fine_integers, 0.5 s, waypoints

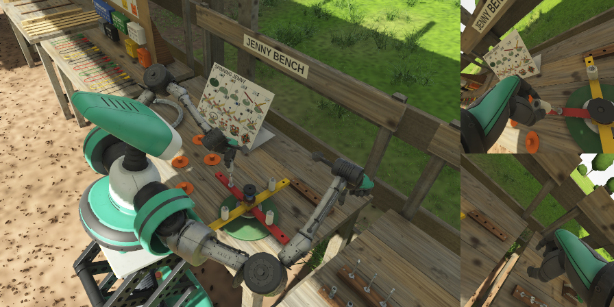R 561 -443 281, 0 -1 -100, 99 10 0, 27, tips 15 18 125, 15 75 125, 6 44 74, -10 40 66, -22 39 60. L 412 -36 210, 2 2 -100, -87 -50 -3, 11, tips 15 -27 124, 16 -61 125, 6 -45 63, -10 -43 56, -22 -42 50. Base. Camera -146 -761 1081, 45 59 -67, 79 -61 0
56059,-44296,28134,20979,23292,-15,2651,1521,1810,12453,1492,7548,12539,630,4375,7410,-1012,4015,6596,-2159,3914,5990,41223,-3626,20989,-26925,15591,-83,1099,1533,-2729,12413,1550,-6109,12521,638,-4547,6261,-1045,-4330,5550,-2207,-4212,5050,0,0,0

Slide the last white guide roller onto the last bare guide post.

56076,-44193,28161,20978,23292,-24,2690,1514,1777,12454,1530,7554,12556,627,4398,7354,-1017,4003,6556,-2180,3958,5932,41816,-3717,17444,-26849,15589,170,0,1639,-4128,12007,1759,-4792,12099,631,-4466,6329,-1021,-4275,5561,-2148,-4161,5090,-1,2,-2
